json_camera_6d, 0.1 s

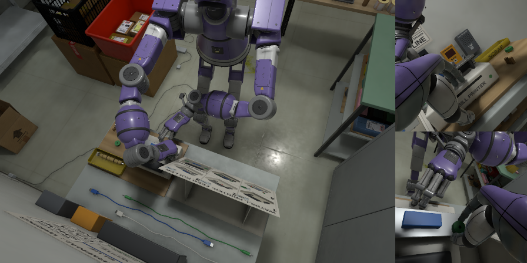R -121 98 1054, 6 45 89, 78 -57 24, 13, tips 15 27 124, 16 66 126, 6 43 74, -10 40 66. L -136 27 1156, -31 74 60, 62 -33 71, 60, tips 15 -10 124, 24 -84 125, 6 -85 125, -10 -40 66. Base. Camera 1086, -6 -45 -89
{"right": {"position": [-0.121, 0.098, 1.054], "rotation": [-0.620, -0.684, 0.384, 0.783, -0.575, 0.239], "gripper": 0.013, "thumb": [0.015, 0.027, 0.124], "index": [0.016, 0.066, 0.126], "middle": [0.006, 0.043, 0.074], "ring": [-0.010, 0.040, 0.066]}, "left": {"position": [-0.136, 0.027, 1.156], "rotation": [-0.726, -0.591, 0.351, 0.616, -0.332, 0.715], "gripper": 0.060, "thumb": [0.015, -0.010, 0.124], "index": [0.024, -0.084, 0.125], "middle": [0.006, -0.085, 0.125], "ring": [-0.010, -0.040, 0.066]}, "base": [0.000, 0.000, 0.000]}

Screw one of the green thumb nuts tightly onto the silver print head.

{"right": {"position": [-0.121, 0.099, 1.054], "rotation": [-0.578, -0.714, 0.396, 0.814, -0.538, 0.218], "gripper": 0.009, "thumb": [0.015, 0.029, 0.124], "index": [0.015, 0.063, 0.125], "middle": [0.006, 0.043, 0.074], "ring": [-0.010, 0.040, 0.066]}, "left": {"position": [-0.136, 0.028, 1.157], "rotation": [-0.727, -0.591, 0.351, 0.616, -0.333, 0.714], "gripper": 0.059, "thumb": [0.015, -0.010, 0.124], "index": [0.024, -0.085, 0.125], "middle": [0.006, -0.083, 0.125], "ring": [-0.010, -0.040, 0.066]}, "base": [0.000, 0.000, 0.000]}
